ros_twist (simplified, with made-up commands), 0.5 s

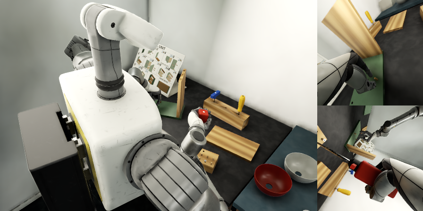R 533 157 1002, 96 12 -24, -10 99 11, 0, tips 17 39 130, 25 57 132, 6 49 130, -11 56 129. L 483 571 822, 0 0 -100, -96 28 0, 5, tips 16 -35 134, 17 -66 135, 7 -47 80, -11 -43 71. Base. Camera -93 -474 1736, 40 68 -61, 87 -50 0

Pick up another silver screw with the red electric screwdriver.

right_twist: {linear: {x: -0.012, y: 0.120, z: -0.021}, angular: {x: -0.13, y: -0.29, z: 0.05}}
right_gripper: {position: 0.000}
right_thumb: {thumb_x: 0.000, thumb_y: 0.000, thumb_z: 0.000}
right_index: {index_x: -0.001, index_y: -0.001, index_z: -0.003}
right_middle: {middle_x: 0.000, middle_y: 0.000, middle_z: 0.000}
right_ring: {ring_x: 0.000, ring_y: 0.000, ring_z: 0.000}
left_twist: {linear: {x: 0.000, y: 0.000, z: 0.000}, angular: {x: 0.00, y: 0.00, z: 0.00}}
left_gripper: {position: 0.006}
left_thumb: {thumb_x: 0.000, thumb_y: 0.000, thumb_z: 0.000}
left_index: {index_x: 0.000, index_y: 0.000, index_z: 0.000}
left_middle: {middle_x: 0.000, middle_y: 0.000, middle_z: 0.000}
left_ring: {ring_x: 0.000, ring_y: 0.000, ring_z: 0.000}
cmd_vel: {linear: {x: 0.000, y: 0.000}, angular: {z: 0.000}}
